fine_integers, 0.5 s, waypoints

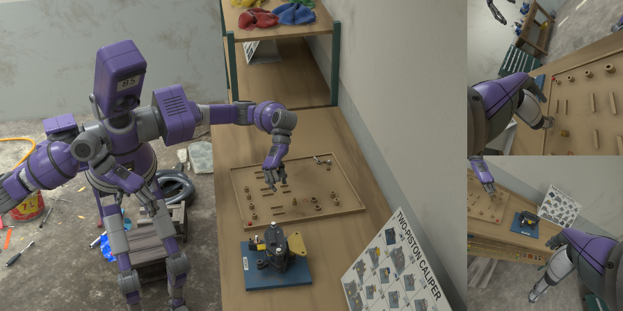R 481 -54 1089, 0 1 -100, 67 74 1, 96, tips 15 -12 123, 21 106 124, 4 106 125, -13 107 122. L 392 440 920, 34 13 -93, -39 92 -2, 22, tips 15 -20 124, 15 -71 125, 6 -43 74, -10 -40 66. Base. Camera 1690 -211 2014, -78 30 -55, 40 91 -7
48145,-5449,108931,-11338,-29270,-111,9600,1495,-1203,12306,2111,10564,12424,396,10633,12532,-1254,10668,12163,39177,44026,91954,-5622,27176,828,2188,1512,-2038,12427,1540,-7112,12535,635,-4340,7398,-981,-4020,6583,0,0,0

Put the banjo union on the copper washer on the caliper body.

48140,-5447,108920,-11342,-29275,-99,9600,1492,-1201,12307,2112,10562,12425,393,10631,12533,-1256,10666,12164,32758,54954,89911,-6231,26954,1171,1634,1510,-2626,12378,1548,-6628,12459,635,-4341,7303,-978,-4023,6538,-3,1,1
